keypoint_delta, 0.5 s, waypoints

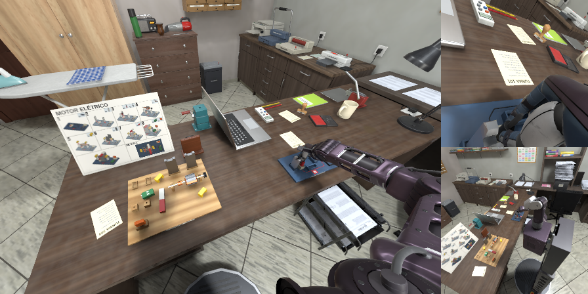R 369 556 471, -15 98 10, 41 -3 91, 1, tips 12 29 104, 13 48 105, 6 37 53, -9 36 47, -18 35 43. Base. Head -13 46. Camera 614, 0 72 70, 100 0 0

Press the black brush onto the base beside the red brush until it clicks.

R500496501502501502498501494t501507498i501492497m500500500r500500500l500500500 B500500500
